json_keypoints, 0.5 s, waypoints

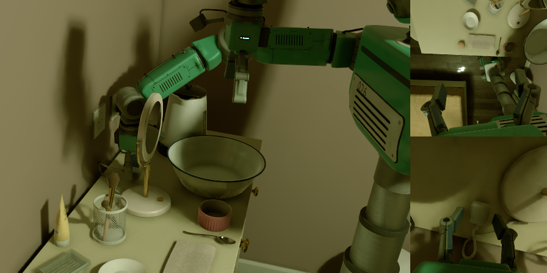R 651 -286 40, -6 -5 -100, 23 97 -6, 58. L 453 138 463, 0 0 -100, 0 -100 0, 116. Camera 601 1027 775, -10 -90 -42, -99 7 11
{"right": {"points": [658.5, -279.8, 159.9, 642.2, -323.4, 42.6, 660.2, -247.7, 37.9]}, "left": {"points": [453.6, 137.8, 582.9, 453.4, 69.9, 462.8, 453.4, 205.9, 463.0]}}

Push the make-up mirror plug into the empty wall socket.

{"right": {"points": [659.1, -278.5, 154.8, 643.2, -322.0, 37.4, 661.0, -246.3, 32.8]}, "left": {"points": [453.7, 137.1, 583.0, 453.5, 69.3, 462.9, 453.4, 205.3, 463.1]}}
